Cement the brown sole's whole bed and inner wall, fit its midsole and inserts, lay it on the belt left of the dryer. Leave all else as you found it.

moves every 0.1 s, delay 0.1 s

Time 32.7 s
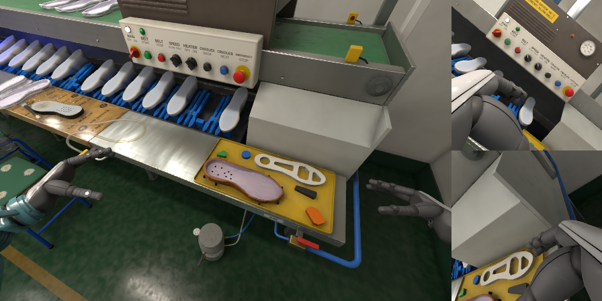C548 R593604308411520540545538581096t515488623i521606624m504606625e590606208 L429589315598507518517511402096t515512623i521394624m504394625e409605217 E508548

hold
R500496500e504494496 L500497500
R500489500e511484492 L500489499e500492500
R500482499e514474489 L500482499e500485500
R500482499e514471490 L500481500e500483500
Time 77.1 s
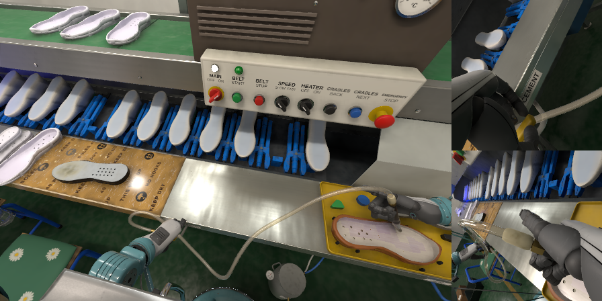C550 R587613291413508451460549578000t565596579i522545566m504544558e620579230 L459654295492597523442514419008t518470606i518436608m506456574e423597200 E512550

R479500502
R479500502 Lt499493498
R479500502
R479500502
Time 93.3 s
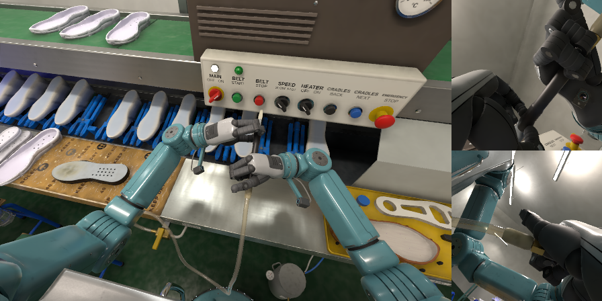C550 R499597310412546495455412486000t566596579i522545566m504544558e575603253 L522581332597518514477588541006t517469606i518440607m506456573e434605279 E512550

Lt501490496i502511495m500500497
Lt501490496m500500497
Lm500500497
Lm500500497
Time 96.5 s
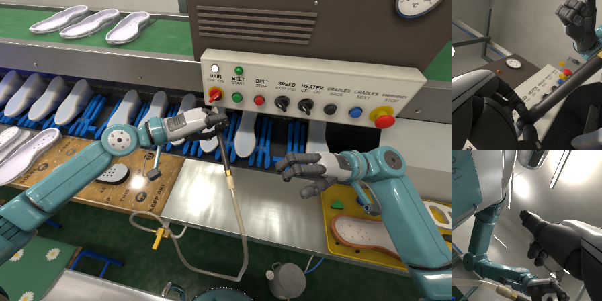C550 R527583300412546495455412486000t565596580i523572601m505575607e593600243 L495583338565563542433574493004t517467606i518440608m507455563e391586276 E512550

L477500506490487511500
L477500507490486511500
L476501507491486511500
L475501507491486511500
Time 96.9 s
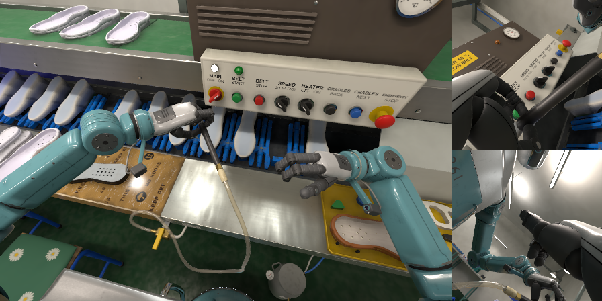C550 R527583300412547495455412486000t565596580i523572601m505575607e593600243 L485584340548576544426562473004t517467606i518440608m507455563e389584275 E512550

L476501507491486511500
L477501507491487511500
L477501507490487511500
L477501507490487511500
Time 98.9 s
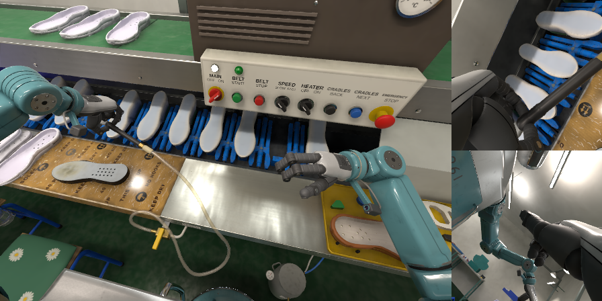C550 R527583300412546495455412486000t565596580i523572601m505575607e593600243 L408599356477597511457500410004t518467606i518440608m507455563e371558268 E512550

L449516505500495500500e493490486
L448516503500496501500e495496486
L449517500500496500500
L450518497500497500500
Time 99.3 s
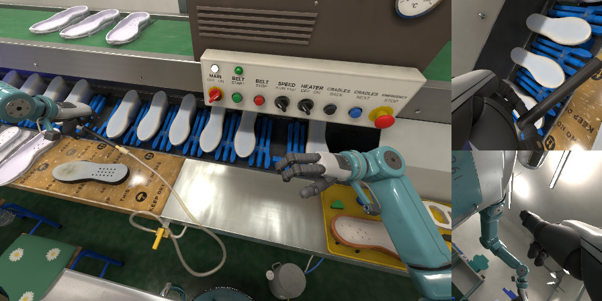C550 R527583300412547495455412486000t565596580i523572601m505575607e593600243 L389605358476597509462499407004t518467606i518440608m507455563e369556264 E512550

L450519494
L451519491
L451520487500501501500
L452521484
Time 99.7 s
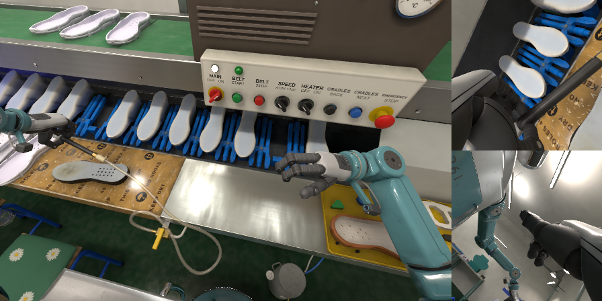C550 R527583300412547495455412486000t565596580i523572601m505575607e593600243 L365614354476597509463500407004t518467606i518440608m507455563e369562257 E512550

L452521482500501500500
L452521482500501500500
L452521482
L452521482500502501500
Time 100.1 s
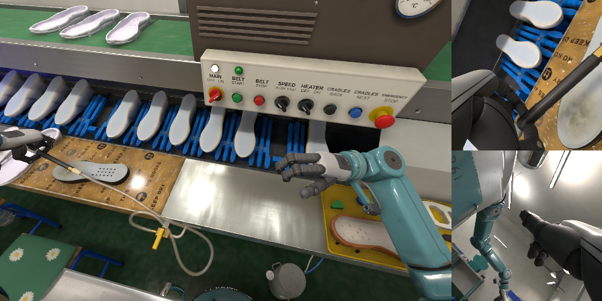C550 R527583300412547495455412486000t565596580i523572601m505575607e593600243 L348622348477597510462500407005t518467606i518440608m507455563e370566256 E512550

L463516485
L482508493
L496502498
hold
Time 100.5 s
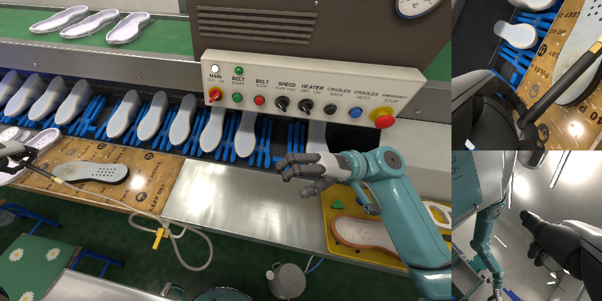C550 R527583300412547495455412486000t565596580i523572601m505575607e593600243 L335627343476597510461500408005t519467606i518440608m507455563e372568259 E512550

hold
L500511500
L500522500
L500527501500501500500
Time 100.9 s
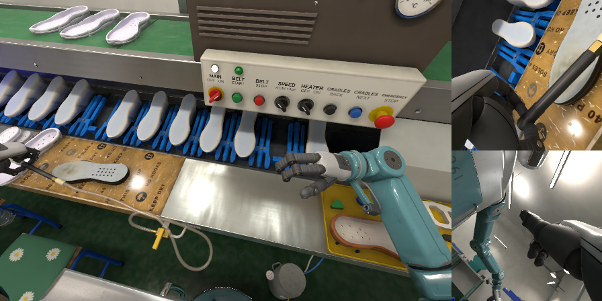C550 R527583300412547495455412486000t565596580i523572601m505575607e593600243 L335630343476597510461500408005t519467606i518440608m507455563e373569259 E512550

L500526501
L500526500500501500500
L500526500
L500521501
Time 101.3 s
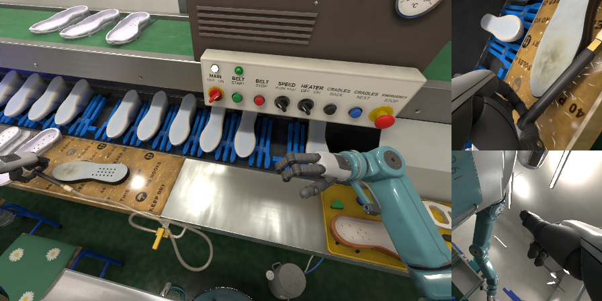C550 R527583300412547495454412486000t565596580i523572601m505575607e593600243 L335643343476597510459500409005t519467606i518440608m507455563e378575266 E512550

L500515500t501493497i502509496
L500507500t500498499i500503499
L500503500t500501500i499500500
Lt500501500i500499500
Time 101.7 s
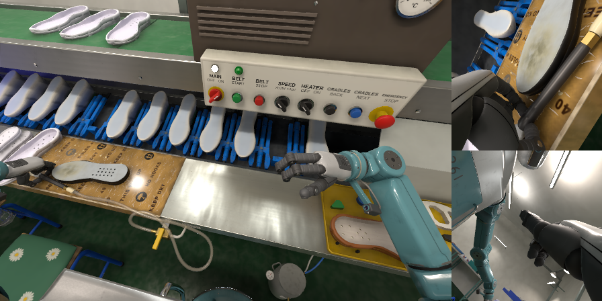C550 R527583300412547495455412486000t565596580i523572601m505575607e593600243 L335647344476597510459500409006t519468606i518439608m507455563e380576270 E512550

Lt500502499i500499499
Lt500503499i500498499
Lt499506500i499494500m500500502
Lt498511501i498488500m500501505
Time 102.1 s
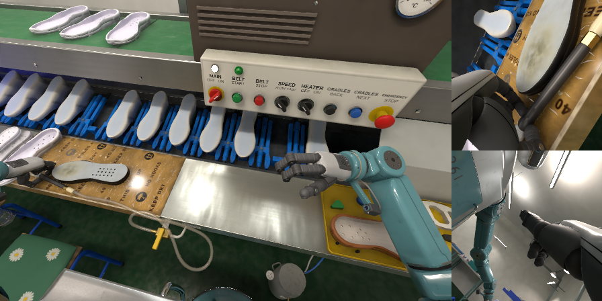C550 R527583300412547495455412486000t565596580i523572601m505575607e593600243 L335647344476597510459500409009t519471606i518437607m507455563e380576270 E512550

Lt498509502i499490500m500500506
Lt498505500m500500506
Li500499500m500500506
Lt500500499m500501505
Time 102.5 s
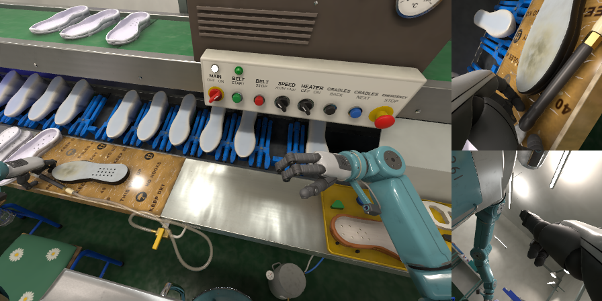C550 R527583300412547495455412486000t565596580i523572601m505575607e593600243 L335647344476597510459500409024t517480607i517426608m507456570e380576270 E512550

hold
hold
Rt502498501i500501502
Rt511480513i499507513m500493497
Rt507449532i496519522m500480487
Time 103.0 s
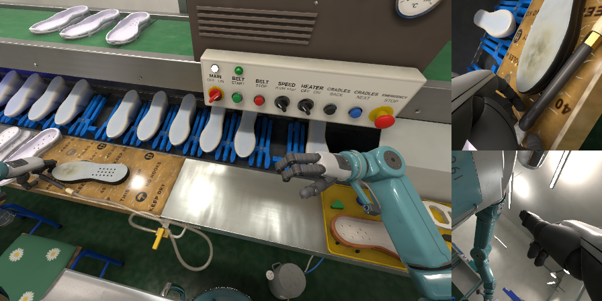C550 R527583300412547495455412486000t566595581i523573603m505575607e593600243 L335647343476597510459500409023t517480606i517427608m507457574e380576270 E512550

Rt480421542i494528519m500473476
Rt443414531i494524508m501478475
Rt449438514i498513500m501488482
Rt464466499i498504499m501495491
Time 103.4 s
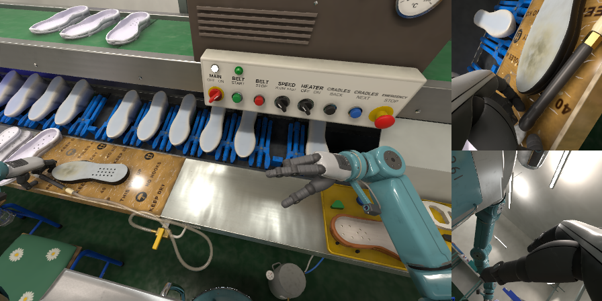C550 R527583300412547495455412486050t539510626i516603624m505547581e593600243 L335647344476597510459500409023t517480606i517427608m507457574e380576270 E512550

Rt487486497m500498495
Rt493494498
hold
hold
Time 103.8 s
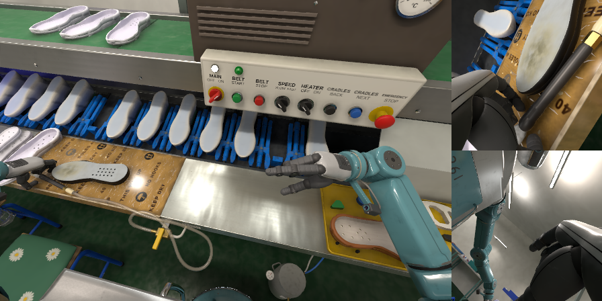C550 R527583300412547495455412486072t515487623i515605624m506544574e593600243 L335647344476597510459500409023t517480606i517427608m507457574e380576270 E512550

Rt499500500
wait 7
R511503499499507498500t500505502i500489502 L500493500t499505501i499495500
R522506497498514495500t500511501i500483499e522498471 L500484500
R528507494498518494500t500511501i500484496 L500471499
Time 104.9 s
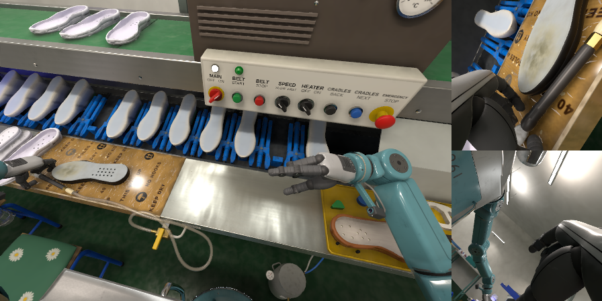C550 R530584300412548500452413490066t515490624i515599625m506544574e594600241 L335645343476597510459500409027t516482607i516424608m507457574e380576268 E512550

R528507495498518494500t500511500i500488489 L501464499
R527507496497518494500t500509496i501489485 L506461499500498497500
R526508496496518494500t500511489i501489488 L514462498499496493500e485480479
R526508496496518495500t500512483i501490493 L525466496498494489500e488482478
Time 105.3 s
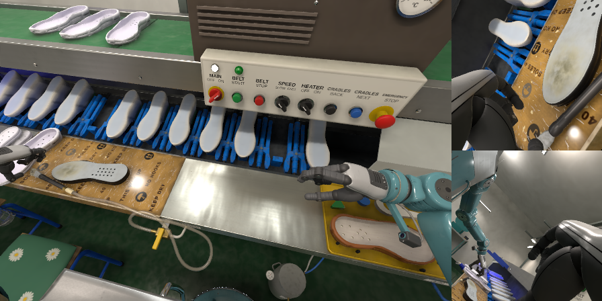C550 R543587298421558523443418510038t516507621i516577610m506544574e605597221 L338628343480598509462501407031t516485607i516422608m507457574e372569258 E512550

R526508496496518495500t500510486i501490498 L536472496498492486500
R526507496496518496500t501511492i501494500 L543482497498492486500
R526507496495518496500t501510497i500496500 L548491498498493488500
R526508497495518496500t500502499i500497499 L551497499498493489500
